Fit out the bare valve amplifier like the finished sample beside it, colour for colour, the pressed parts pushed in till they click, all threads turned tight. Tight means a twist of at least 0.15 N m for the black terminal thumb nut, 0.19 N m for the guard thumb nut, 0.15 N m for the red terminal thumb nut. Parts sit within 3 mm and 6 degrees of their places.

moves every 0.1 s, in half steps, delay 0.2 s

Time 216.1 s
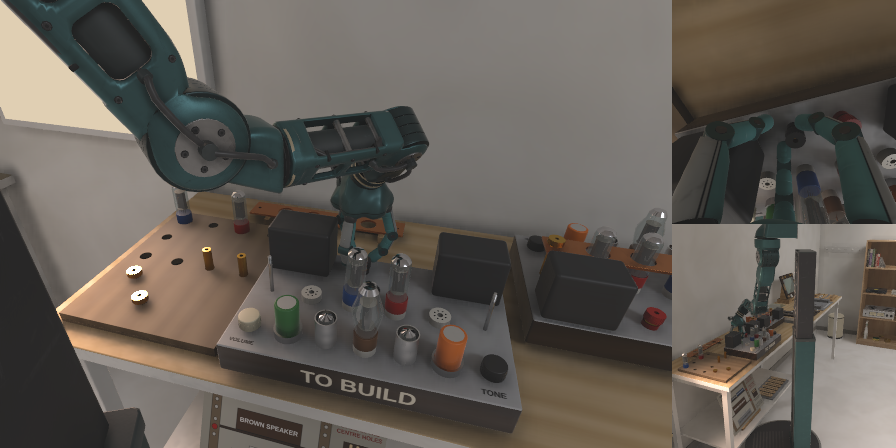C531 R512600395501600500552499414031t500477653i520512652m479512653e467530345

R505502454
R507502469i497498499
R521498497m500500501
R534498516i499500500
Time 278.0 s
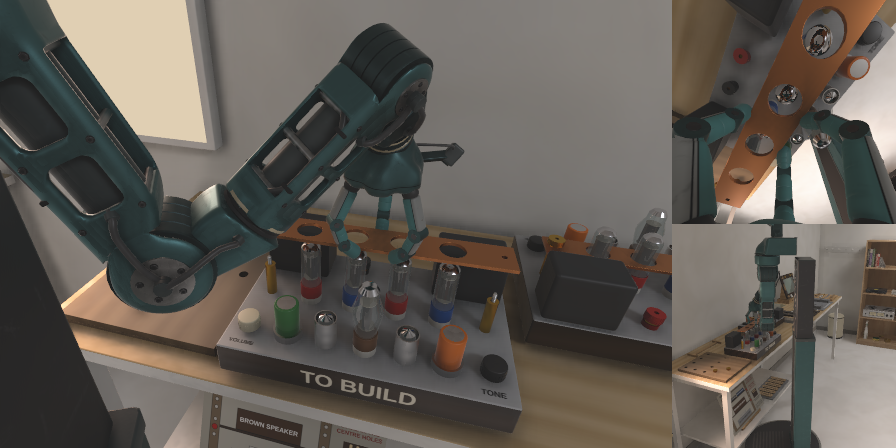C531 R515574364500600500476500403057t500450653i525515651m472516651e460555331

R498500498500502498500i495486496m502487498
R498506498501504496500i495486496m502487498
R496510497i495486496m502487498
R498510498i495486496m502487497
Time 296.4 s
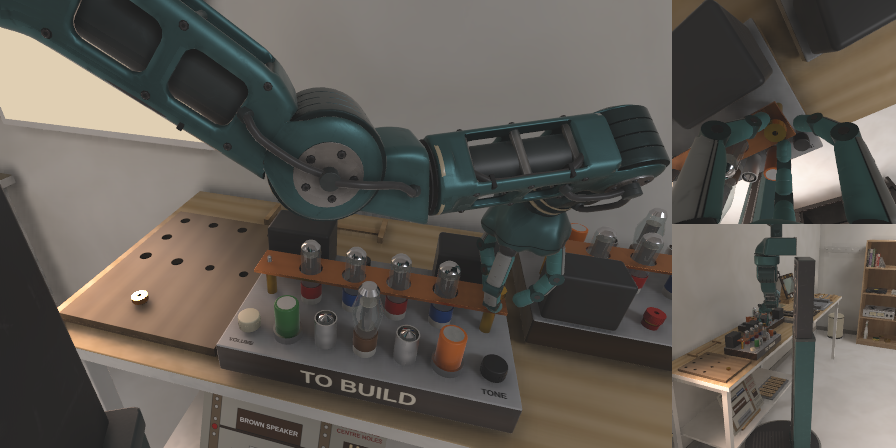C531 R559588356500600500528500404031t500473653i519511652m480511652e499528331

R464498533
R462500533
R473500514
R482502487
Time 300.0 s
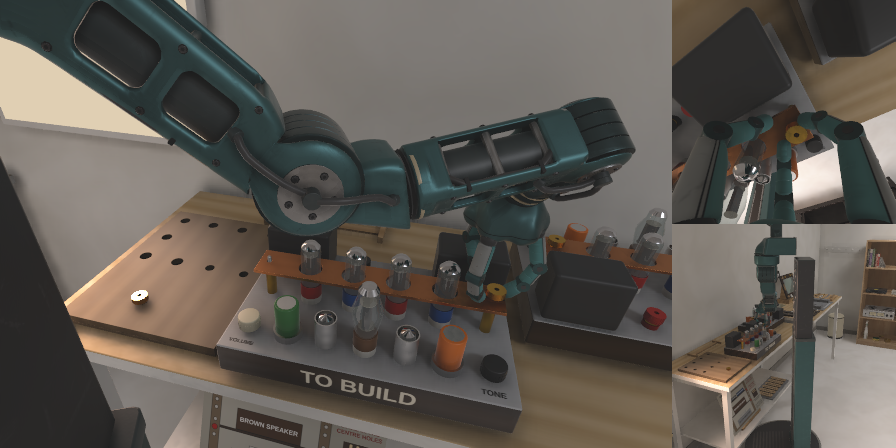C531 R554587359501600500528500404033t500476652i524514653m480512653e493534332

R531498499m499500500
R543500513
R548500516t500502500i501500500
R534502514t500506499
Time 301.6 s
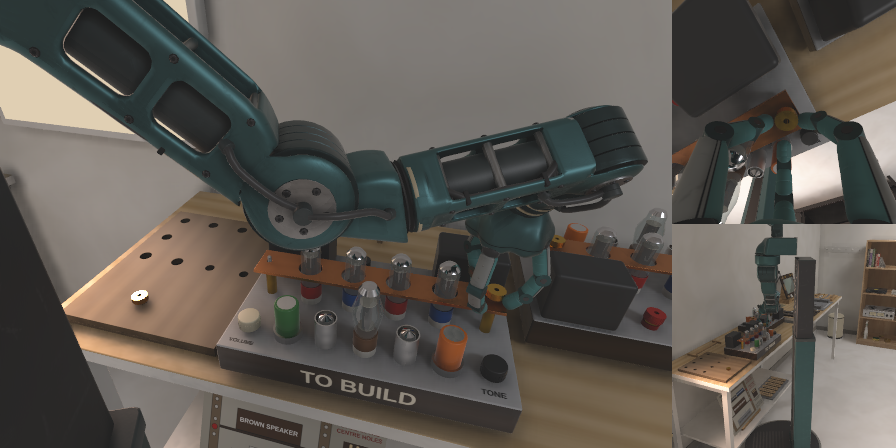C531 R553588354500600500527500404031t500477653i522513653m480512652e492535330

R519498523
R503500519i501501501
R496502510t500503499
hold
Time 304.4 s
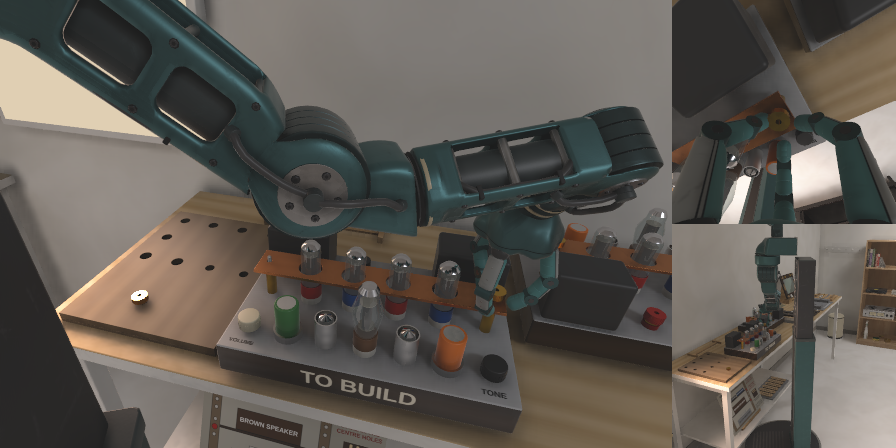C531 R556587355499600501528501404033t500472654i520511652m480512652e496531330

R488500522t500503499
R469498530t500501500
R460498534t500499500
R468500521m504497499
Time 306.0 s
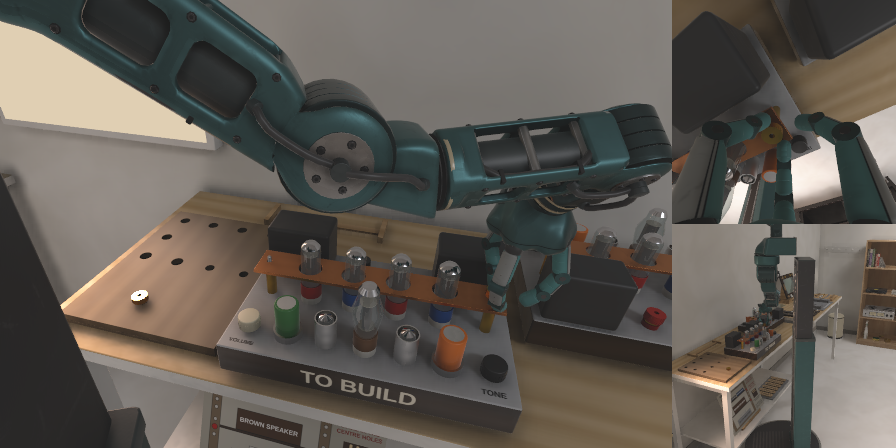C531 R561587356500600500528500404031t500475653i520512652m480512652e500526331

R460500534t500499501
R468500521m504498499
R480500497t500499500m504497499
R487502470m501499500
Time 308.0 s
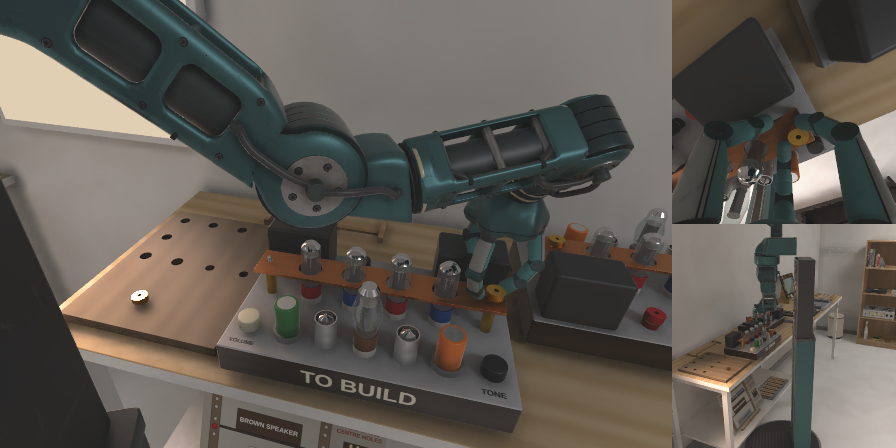C531 R554587362501600500527500404031t500476652i521512653m479512653e494533334

R499500469i495497498
R520498491
R539500508
R548500516t500501500
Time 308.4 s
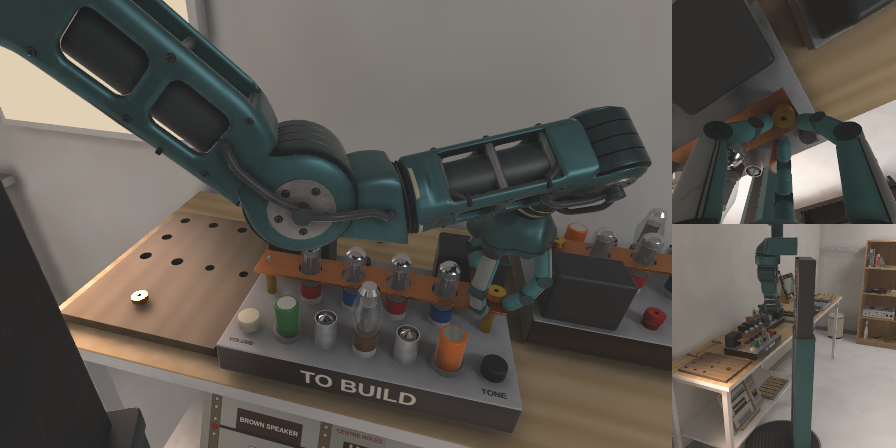C531 R553587354500600501527501404031t500476652i521512652m480512653e493535330

R544500515t500505499i500500501
R518500517t500507499
R488498522t500502500
R469498530
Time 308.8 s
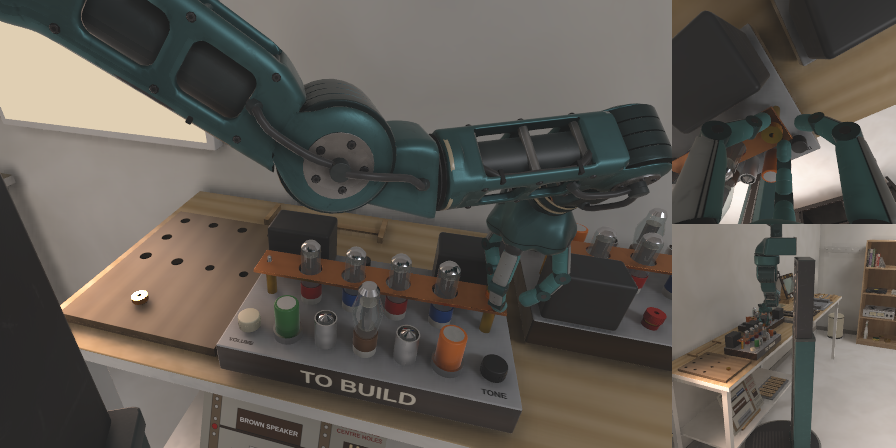C531 R561587356500600500528500404031t500475653i520512652m480512653e500526331

R460500534t500499500
R466500523m504498498
R478500499m504498498
R486502472m501499499
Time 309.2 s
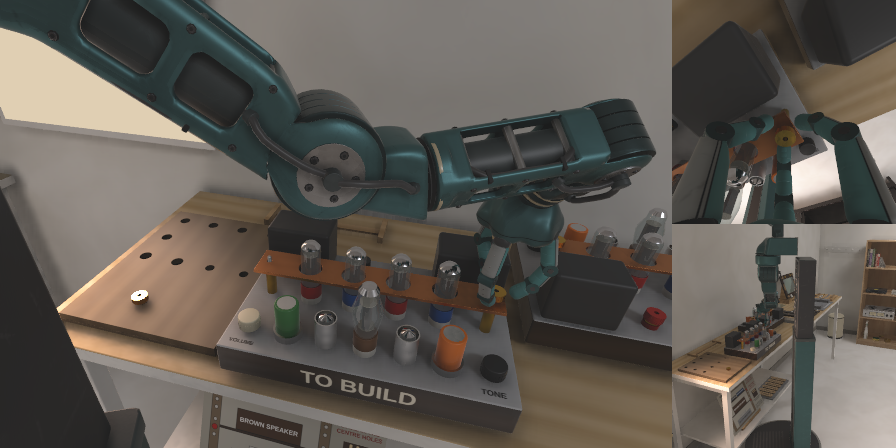C531 R557587361500600500527500404032t500477653i520512653m476514654e496531334

R489502454i499499499
R492502450i497498498
R499500467i495497497
R520498489
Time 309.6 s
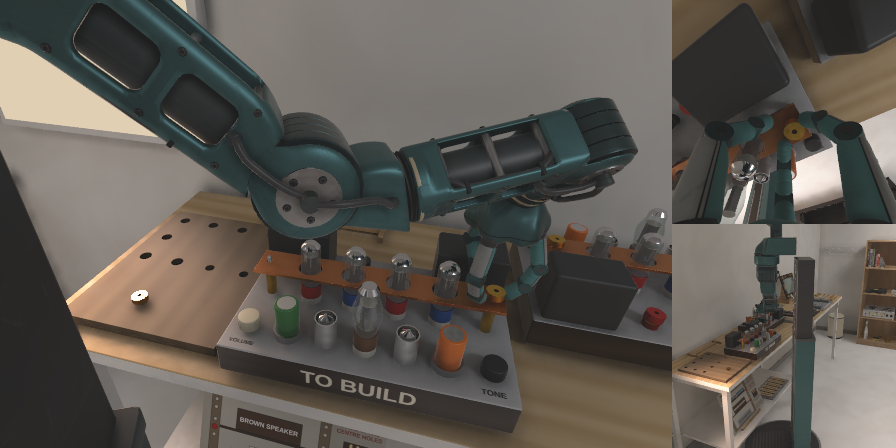C531 R554587358500600500528500404033t500477653i525514654m480512652e493535332

R535500510i499500500
R525500522
R514498525
R500502514t500504499
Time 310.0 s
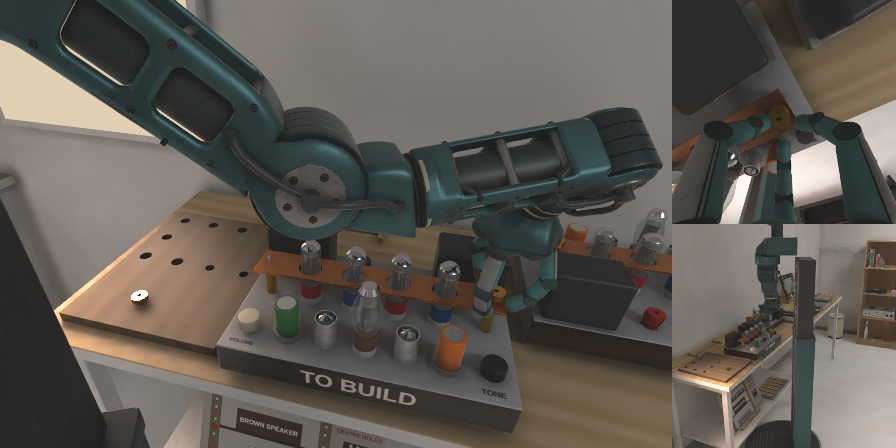C531 R555588354498600500528501404031t500474653i520512652m480512652e496532330

Rt500501499
hold
Rt500499500
hold
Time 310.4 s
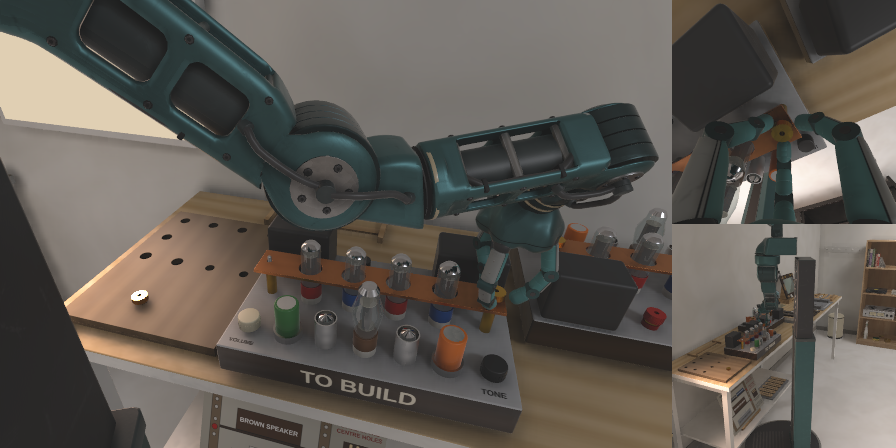C531 R557588358500600500527500404030t500477652i520512652m480512652e496532332

hold
hold
hold
hold
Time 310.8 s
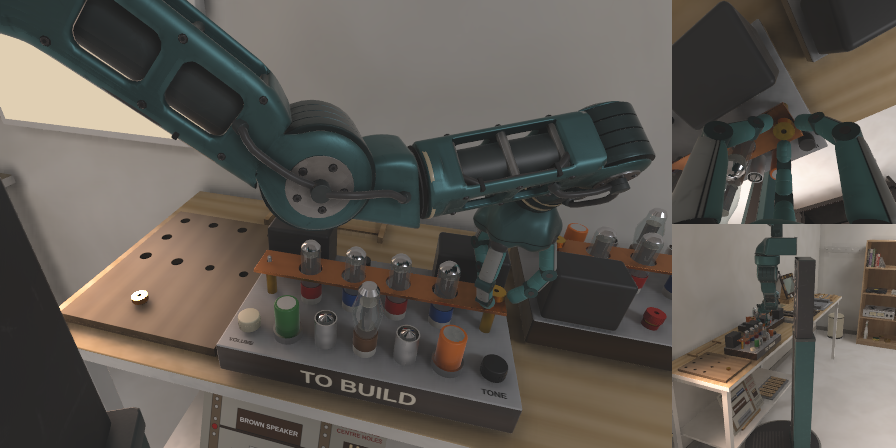C531 R556587358500600500527500404030t500476652i520512652m480512652e496532332

hold
hold
R502500500
hold
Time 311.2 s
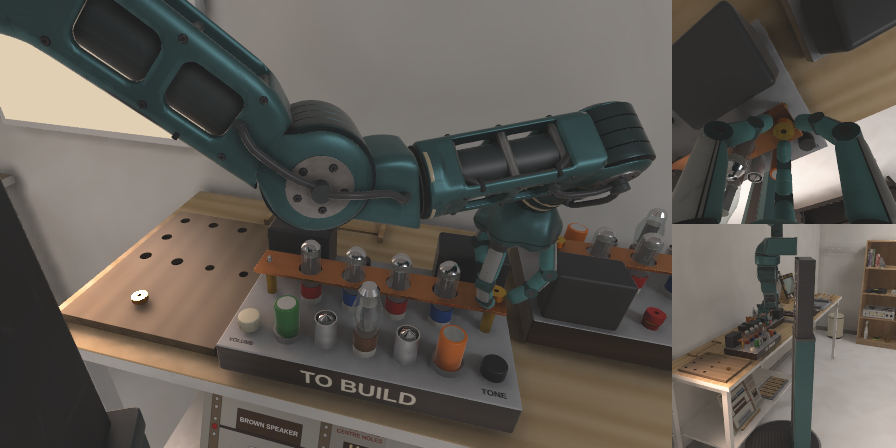C531 R556587358500600500527500404030t500476652i520512652m480512652e496532332

hold
R498500500500484500500
R500500502500468500500
R502500502500454500500
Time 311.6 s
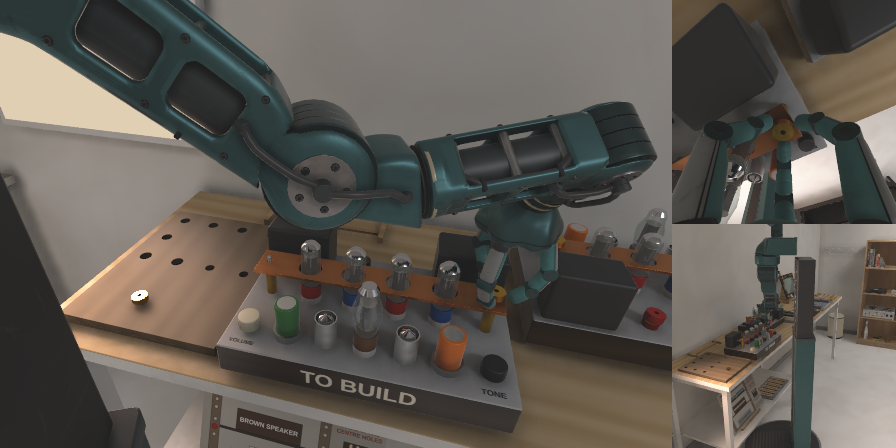C531 R557587358500600500527500404030t500476652i520512652m480512652e496531332

R502500500500446500500
R500500500500442500500
R498498500500446500500
R498498500500466500500
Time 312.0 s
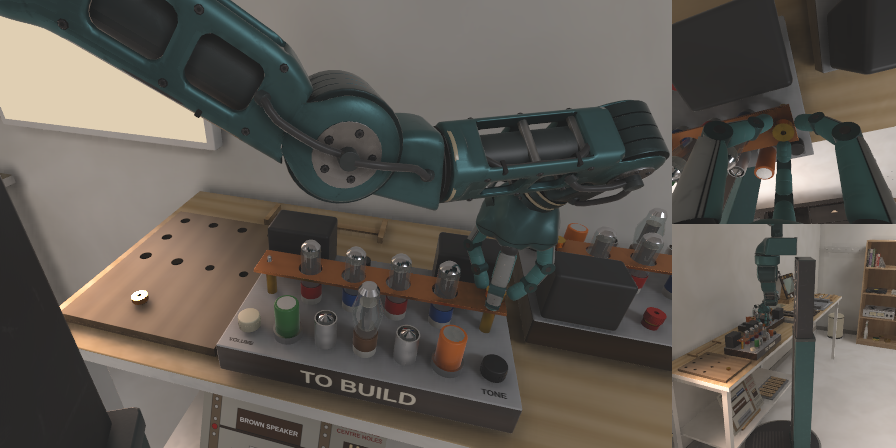C531 R557588358500600500556500417030t500476652i520512652m480512652e501524333

hold
R500500500500498500500
Rt500502500i498499500m502499500
Rt500505500i496498500m503498500
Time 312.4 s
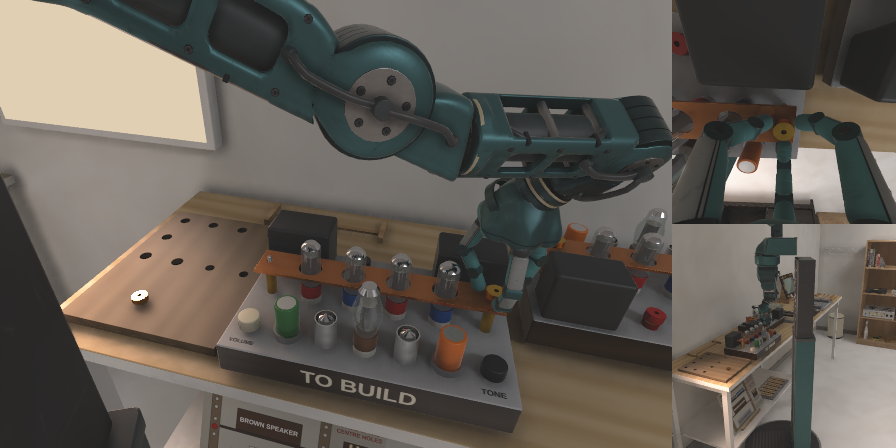C531 R556587358500600500575500434030t500476652i520512652m480512652e506517335

hold
Rt500505500i496498500m503498500
Rt500499500i496498500m504498500
Rt500499500i496498500
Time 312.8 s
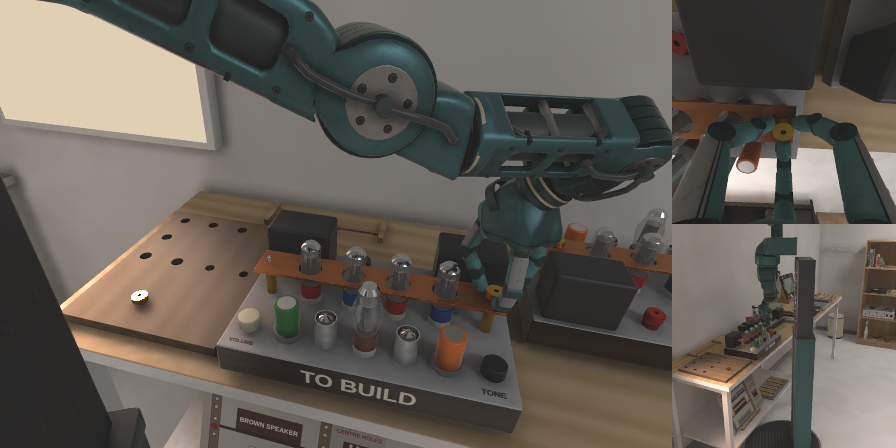C531 R557587358500600500576500435024t500479653i517510652m482510652e506517335

R500500500t500502499i499499499m501500500
Rt500512495i487493492m512493493
Rt500522490i476486484m523487485
Rt500526485i470482477m530483477
R500498500500504500500t500525486m529484479
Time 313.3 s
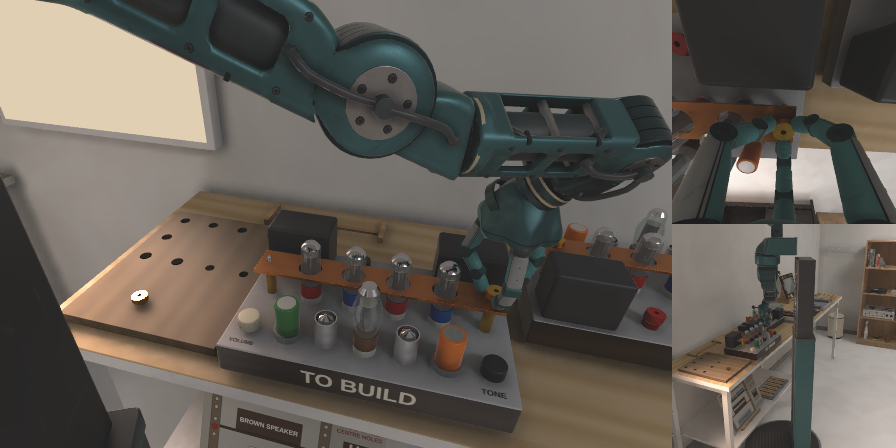C531 R557587358500600500575500434019t500481652i515509652m485509652e506517335

R500498500500522500500
R502498500500542500500t500523487
R502498500500552500500i470483478
R500498498500556498500
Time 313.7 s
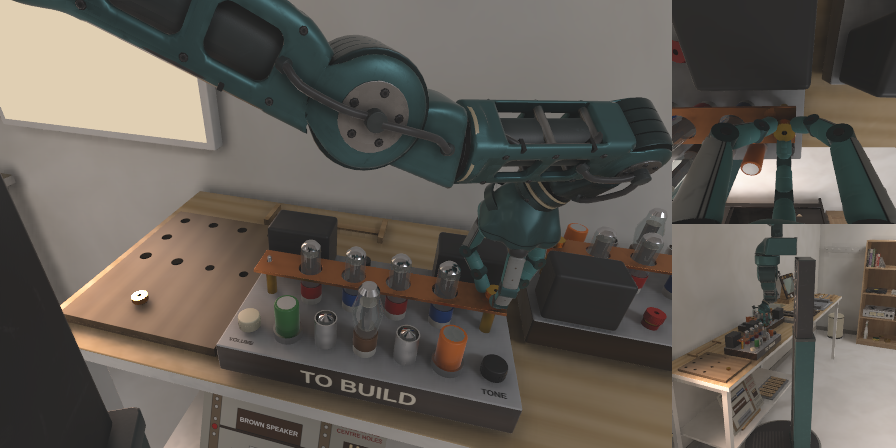C531 R556588358500600500568500427017t500483652i515509652m486508651e505519335

R500498498500556498500
R500498498500554500500
R500498498500554500500
R498498498500556500500i471485479m529484479
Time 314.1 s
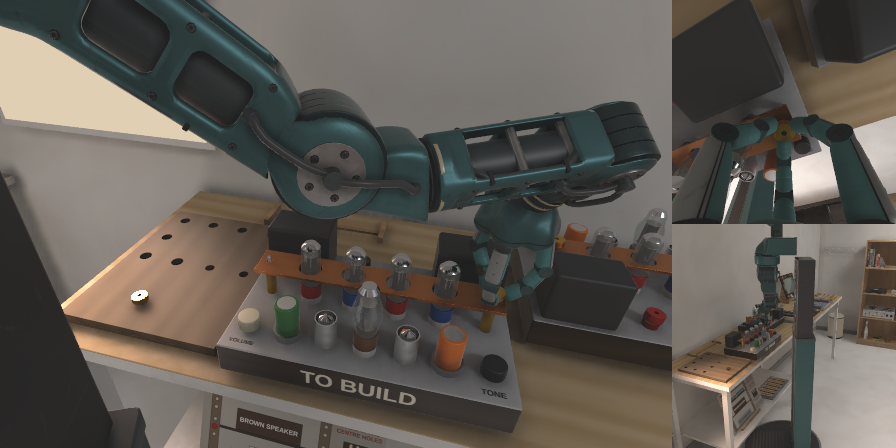C531 R557588358500600500534500406017t500483652i514508651m485509651e498529332

R496498497500556500500
R496498499500556500500i472485480m530484479
R496498499500556500500i472486480m530484479
R494498499500552500500i472486480m531484479
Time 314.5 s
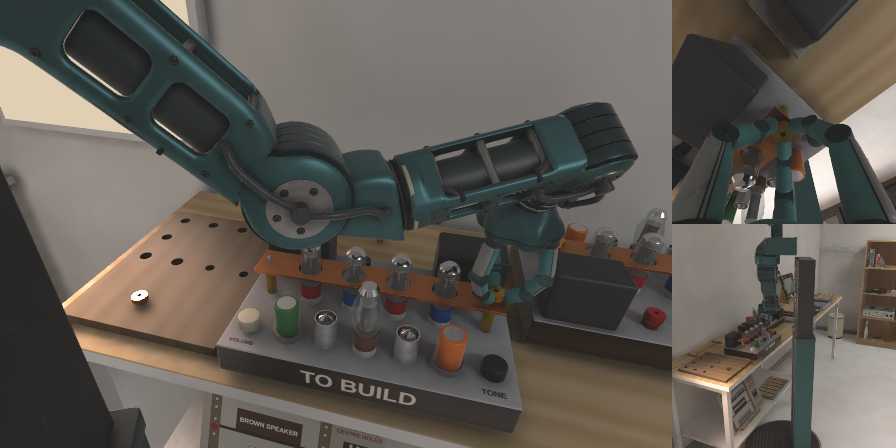C531 R557588358500600500495500400017t500484651i513508651m484509652e492536331

R494498499500532500500i472486480m531484479
R496498501500514500500i472486480m531484478
Rt500525486i472487481m530485479
Ri472487481m529485479
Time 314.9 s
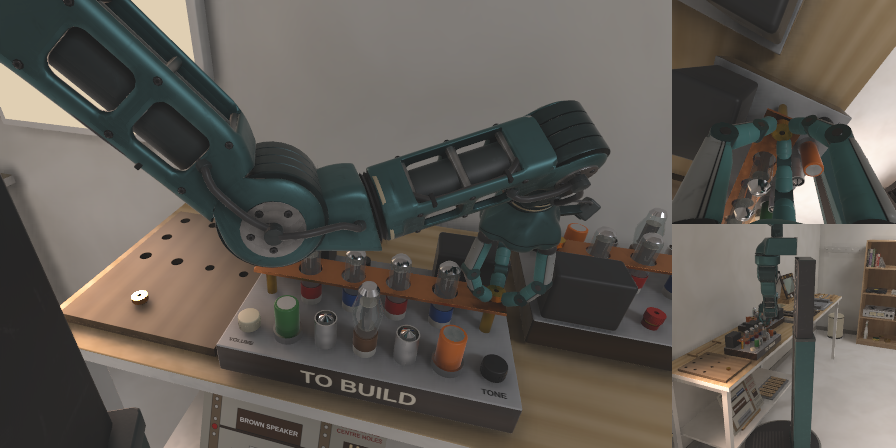C531 R557587357500600501467501406017t500482652i513507651m485508651e486541331

Rt500520490i478490486m523488485
Rt500507497i492496496m508496496
Rt500499500i501500500m499500500
Rt500499500
Rt500498500i501501500m499501500
Rt500498499i501501499m499501499
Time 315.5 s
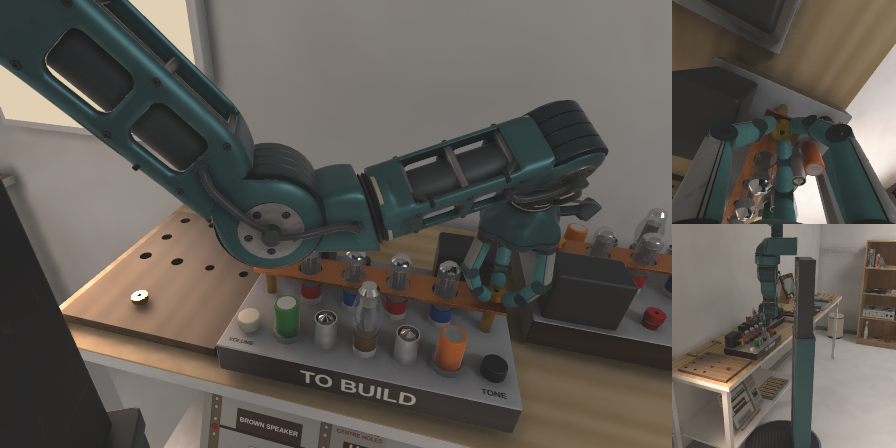C531 R557587357500600501465501406019t500480652i514508652m484509652e486541331

Rt500497499i501501499m498501499
Rt500499500
hold
hold
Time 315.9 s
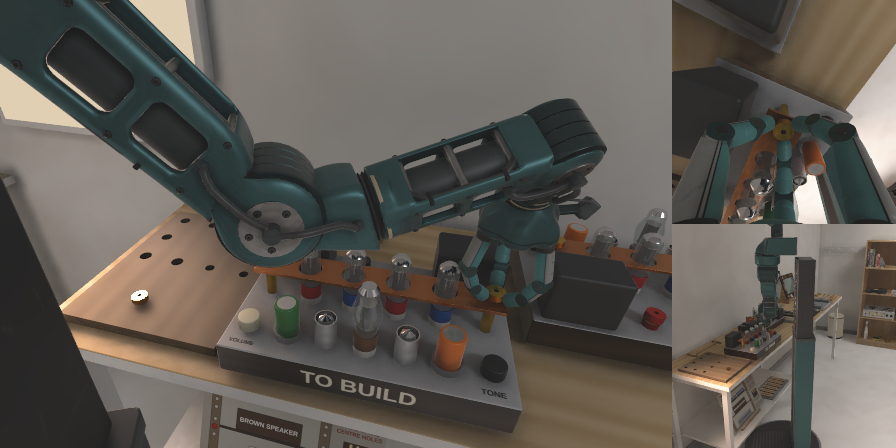C531 R557587358500600501465501406024t500478652i517510652m482510651e486541331

hold
R500500500500478500500
R500500500498456500500
R500500500500448500500
R500502500500452500500
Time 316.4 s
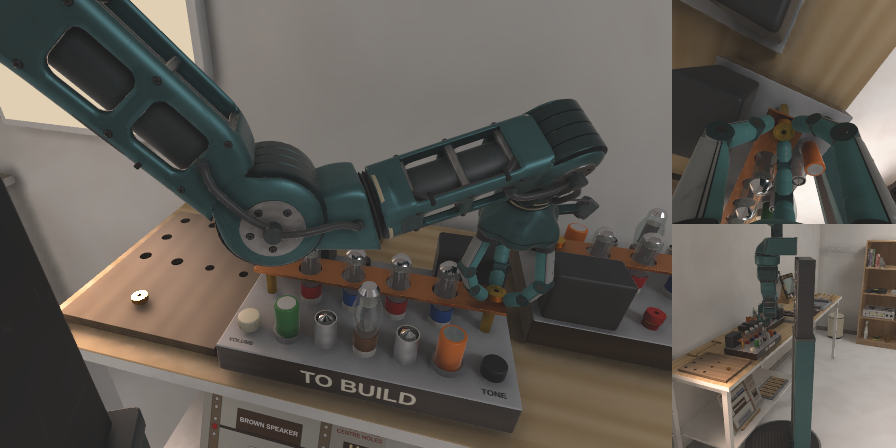C531 R556587358500600500471500404026t500478652i517510651m481511651e487540331

R500500500500470500500
Ri501501500
Rt500499500i502501501m499500501
Rt500502500i500500501m500500501
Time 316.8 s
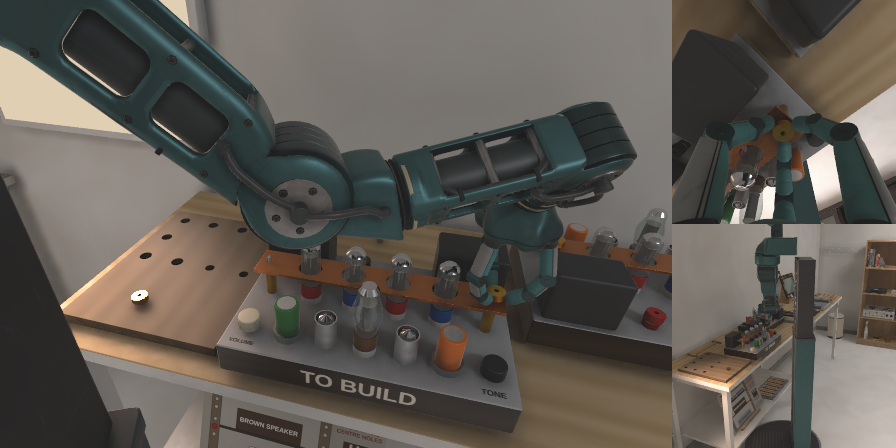C531 R557587358500600500503500400026t500478652i517510651m481511651e492536331

Rt500505500i498499501m502499501
Rm503498500
Rt500505500i496498500m504498500
Rt500499500i496498500m504498500
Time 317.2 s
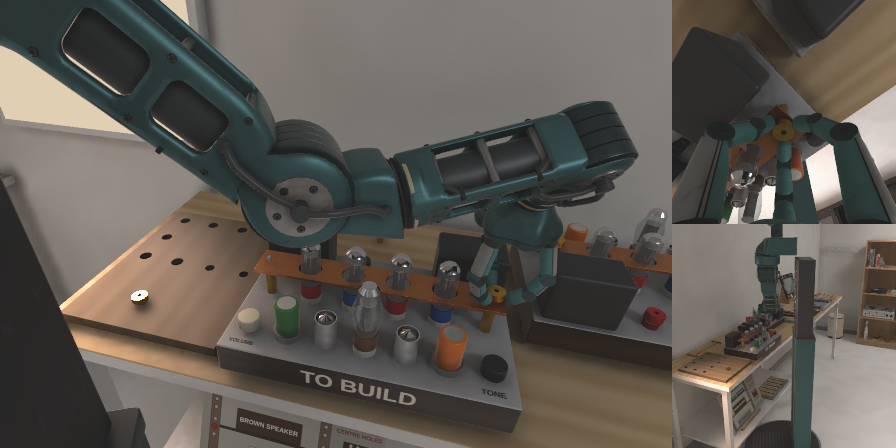C531 R557587358500600500503500400025t500479652i518510652m481511652e492536331

Rt500501500i499500500m501500500
Rt500511495i488493493m512493494
Rt500521489i477487484m522487485
R500502500500504500500t500527484i470483477m529483478
R498500498500522500500i471483479
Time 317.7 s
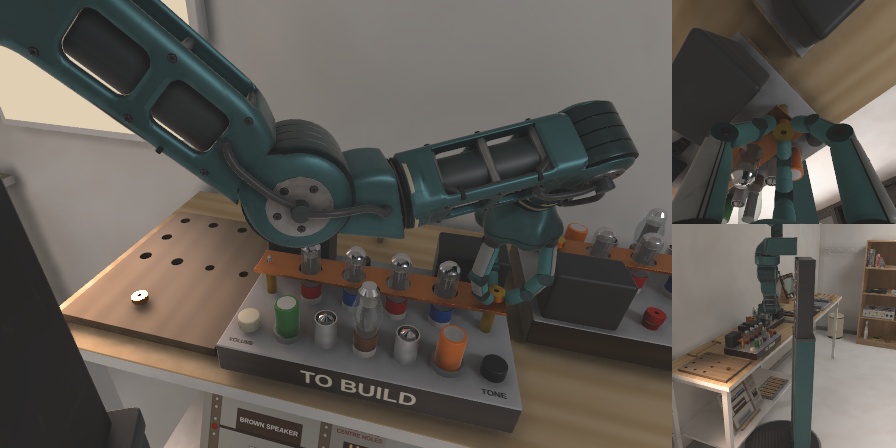C531 R557587358500600500503500400020t500481653i516509653m484509652e492536331

R498498498500540500500t500524486i472484480
R498498498500550500500
R496498499500548500500m529483479
R496498499500532500500
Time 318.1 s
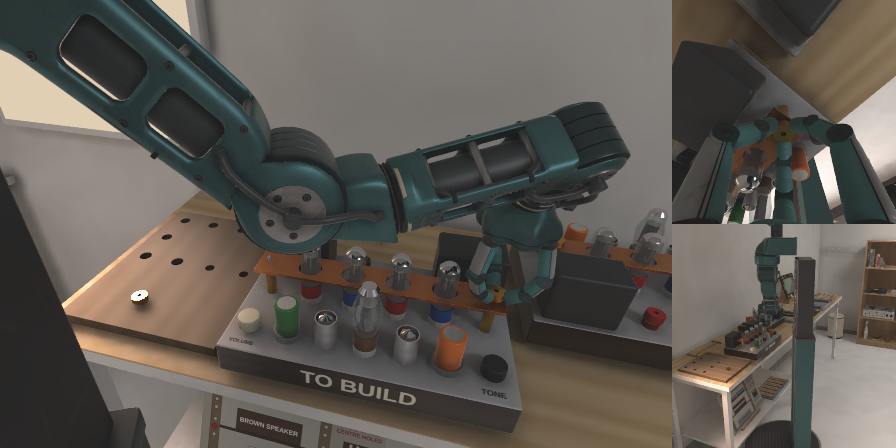C531 R557588358500600500488500401017t500484651i514508651m484509652e490538331

hold
hold
hold
Rt500513494i486492492m515491491
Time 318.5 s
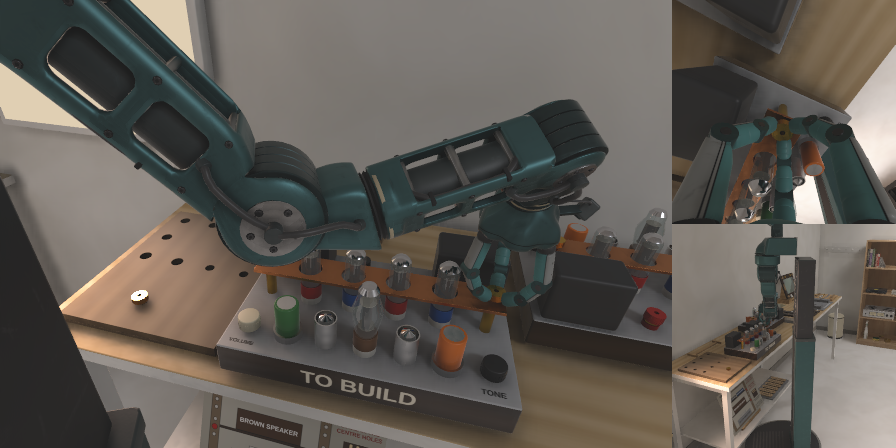C531 R557587357500600500467500406017t500482652i513508651m485508651e486541331

Rt500499500i499500500m501500500
Ri501500500m499500500
Rt500499500i501501500m499501500
Rt500499499i501501499m499501499
R500500502t500498499i502501499m498501499
hold
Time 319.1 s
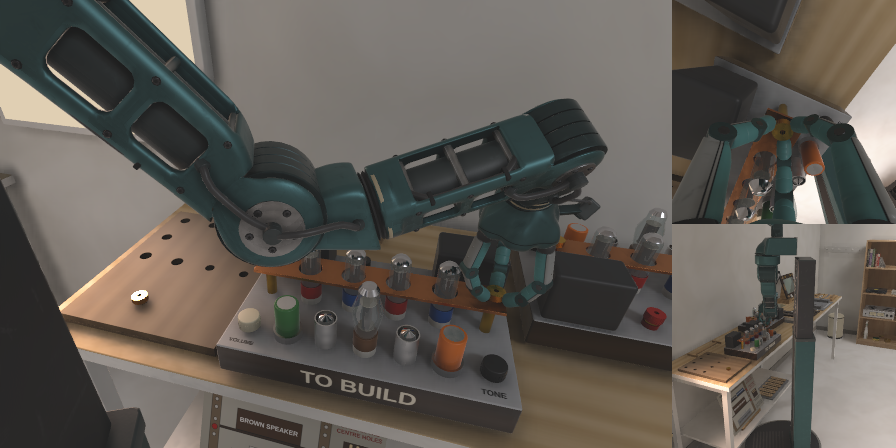C531 R557587358500600500466500406021t500480652i516509652m483510652e486541331

Rt500499500
hold
hold
R500490500
R498476500
